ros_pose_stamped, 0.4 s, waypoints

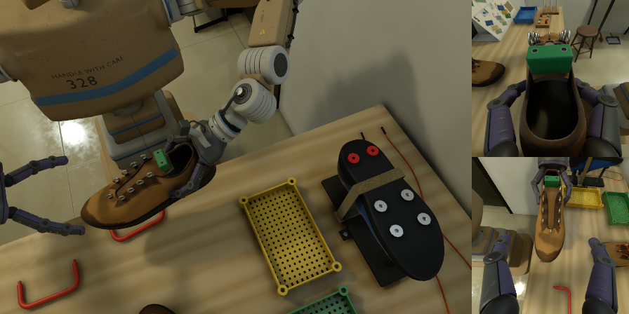R 480 -120 248, 0 74 -67, 100 0 0, 126, tips 0 -74 146, 0 74 147. L 482 50 170, 0 -84 -55, -100 0 0, 66, tips 0 41 146, 0 -42 146. Base. Camera 827 83 794, -45 16 -88, 42 91 -5
right_pose: {position: {x: 0.4795, y: -0.1201, z: 0.2476}, orientation: {x: -0.647, y: -0.645, z: -0.288, w: 0.287}}
right_gripper: {position: 0.1261}
right_thumb: {thumb_x: 0.0000, thumb_y: -0.0744, thumb_z: 0.1461}
right_index: {index_x: 0.0000, index_y: 0.0737, index_z: 0.1467}
left_pose: {position: {x: 0.4816, y: 0.0504, z: 0.1698}, orientation: {x: 0.622, y: -0.623, z: 0.337, w: 0.336}}
left_gripper: {position: 0.0663}
left_thumb: {thumb_x: 0.0000, thumb_y: 0.0414, thumb_z: 0.1457}
left_index: {index_x: 0.0000, index_y: -0.0415, index_z: 0.1463}
base: {forward: 0.0000, left: 0.0000, turn_left: 0.000}

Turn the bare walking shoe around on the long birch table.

right_pose: {position: {x: 0.4799, y: -0.1204, z: 0.2473}, orientation: {x: -0.647, y: -0.645, z: -0.287, w: 0.287}}
right_index: {index_x: 0.0000, index_y: 0.0736, index_z: 0.1467}
left_pose: {position: {x: 0.4815, y: 0.0502, z: 0.1706}, orientation: {x: 0.621, y: -0.619, z: 0.338, w: 0.343}}
left_gripper: {position: 0.0518}
left_thumb: {thumb_x: 0.0000, thumb_y: 0.0119, thumb_z: 0.1385}
left_index: {index_x: 0.0000, index_y: 0.0022, index_z: 0.1324}
base: {forward: 0.0122, left: 0.0439, turn_left: 0.000}
